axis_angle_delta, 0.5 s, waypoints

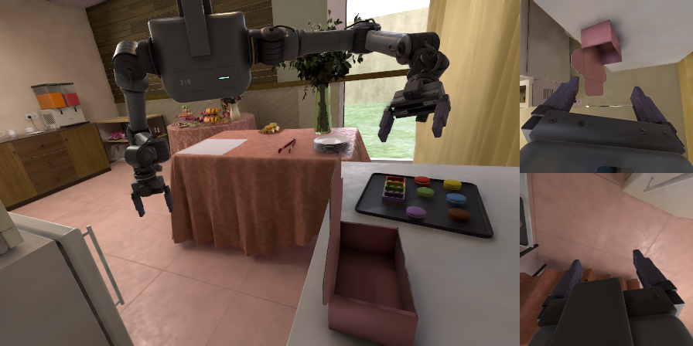R 197 -253 782, 0 0 -100, 0 -100 0, 94. L 526 444 1042, 57 -60 -57, 80 56 21, 94. Base. Camera 994 71 1184, -93 8 -37, 13 99 -11

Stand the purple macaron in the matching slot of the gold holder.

right position: 0.0 0.0 -5.5
left position: -0.1 0.4 -6.1; rotation: 0.34 0.78 0.53 1.5
base: 0.0 0.0 0.0
